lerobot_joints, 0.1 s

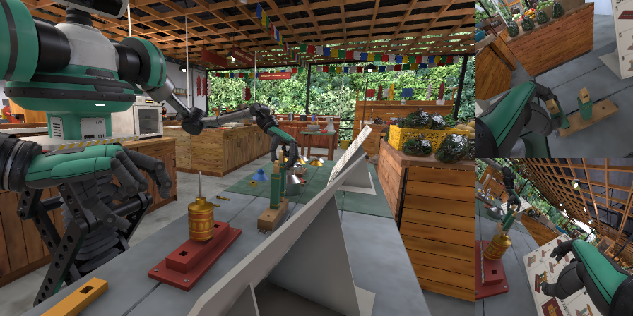R joints -8 47 5 107 107 -46 -64, 459 -241 195, 37 45 -81, 52 62 59, 56, tips 15 12 124, 24 82 125, 6 83 125, -10 40 66, -21 39 60. L joints 15 45 -9 98 55 -61 17, 528 302 157, 3 -31 -95, -100 0 -3, 20, tips 15 -28 124, 24 -62 125, 7 -63 125, -9 -41 57, -21 -40 52. Torso joints 355. Base. Camera 730 -495 336, -41 89 -19, 91 42 1
{"right_j1.pos": -7.7, "right_j2.pos": 47.0, "right_j3.pos": 4.7, "right_j4.pos": 107.3, "right_j5.pos": 107.1, "right_j6.pos": -46.2, "right_j7.pos": -63.5, "right_grip.pos": 58, "right_thumb_x.pos": 15.1, "right_thumb_y.pos": 11.5, "right_thumb_z.pos": 124.2, "right_index_x.pos": 23.7, "right_index_y.pos": 82.4, "right_index_z.pos": 125.4, "right_middle_x.pos": 6.0, "right_middle_y.pos": 82.6, "right_middle_z.pos": 125.1, "right_ring_x.pos": -9.6, "right_ring_y.pos": 40.4, "right_ring_z.pos": 66.2, "right_little_x.pos": -21.4, "right_little_y.pos": 39.2, "right_little_z.pos": 59.6, "left_j1.pos": 15.3, "left_j2.pos": 45.4, "left_j3.pos": -9.2, "left_j4.pos": 98.1, "left_j5.pos": 54.6, "left_j6.pos": -60.6, "left_j7.pos": 17.0, "left_grip.pos": 21, "left_thumb_x.pos": 14.7, "left_thumb_y.pos": -27.8, "left_thumb_z.pos": 124.2, "left_index_x.pos": 23.8, "left_index_y.pos": -62.5, "left_index_z.pos": 125.2, "left_middle_x.pos": 6.6, "left_middle_y.pos": -63.2, "left_middle_z.pos": 125.1, "left_ring_x.pos": -9.4, "left_ring_y.pos": -40.8, "left_ring_z.pos": 57.3, "left_little_x.pos": -21.1, "left_little_y.pos": -39.8, "left_little_z.pos": 52.3, "t1.pos": 355.3, "forward.pos": 0.0, "left.pos": 0.0, "turn_left.pos": 0.0}

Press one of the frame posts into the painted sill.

{"right_j1.pos": -7.8, "right_j2.pos": 47.0, "right_j3.pos": 4.7, "right_j4.pos": 107.4, "right_j5.pos": 107.1, "right_j6.pos": -46.2, "right_j7.pos": -63.6, "right_grip.pos": 59, "right_thumb_x.pos": 15.2, "right_thumb_y.pos": 10.7, "right_thumb_z.pos": 124.2, "right_index_x.pos": 23.7, "right_index_y.pos": 82.8, "right_index_z.pos": 125.4, "right_middle_x.pos": 6.0, "right_middle_y.pos": 82.8, "right_middle_z.pos": 125.1, "right_ring_x.pos": -9.7, "right_ring_y.pos": 40.5, "right_ring_z.pos": 66.3, "right_little_x.pos": -21.2, "right_little_y.pos": 39.2, "right_little_z.pos": 60.1, "left_j1.pos": 15.0, "left_j2.pos": 47.5, "left_j3.pos": -7.3, "left_j4.pos": 103.1, "left_j5.pos": 55.5, "left_j6.pos": -64.3, "left_j7.pos": 20.3, "left_grip.pos": 6, "left_thumb_x.pos": 18.1, "left_thumb_y.pos": -58.2, "left_thumb_z.pos": 112.4, "left_index_x.pos": 21.8, "left_index_y.pos": -47.3, "left_index_z.pos": 119.7, "left_middle_x.pos": 5.5, "left_middle_y.pos": -48.3, "left_middle_z.pos": 118.2, "left_ring_x.pos": -10.4, "left_ring_y.pos": -41.7, "left_ring_z.pos": 56.5, "left_little_x.pos": -21.1, "left_little_y.pos": -40.7, "left_little_z.pos": 51.5, "t1.pos": 355.3, "forward.pos": 0.0, "left.pos": -0.2, "turn_left.pos": 0.0}
